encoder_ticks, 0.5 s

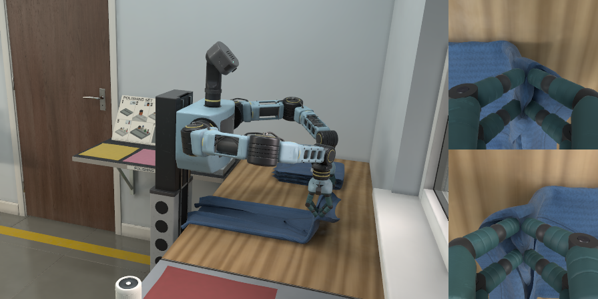R joints 98 28 -106 92 -86 77 63, 502 -93 122, 4 0 -100, -100 0 -4, 0, tips 19 -10 129, 19 6 128, -19 7 129, -19 -7 129. L joints 97 33 -104 94 93 -78 -120, 503 118 123, 4 0 -100, 100 0 4, 0, tips 18 11 129, 19 -6 128, -19 -8 129, -19 7 129. Torso joints 691. Base. Camera 543 -1550 779, -26 92 -30, 96 28 5
3162,2370,842,3094,1073,2919,2761,0,19,-10,129,19,6,128,-19,7,129,-19,-7,129,3148,2422,862,3115,3103,1162,686,0,18,11,129,19,-6,128,-19,-8,129,-19,7,129,691,0,0,2048

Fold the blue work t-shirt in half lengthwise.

3287,2478,861,3401,1010,2941,2968,0,19,10,118,19,-22,111,-19,-21,110,-19,22,110,3274,2536,871,3427,3042,1140,889,0,18,-8,119,19,20,110,-19,20,110,-19,-21,110,690,0,0,2048
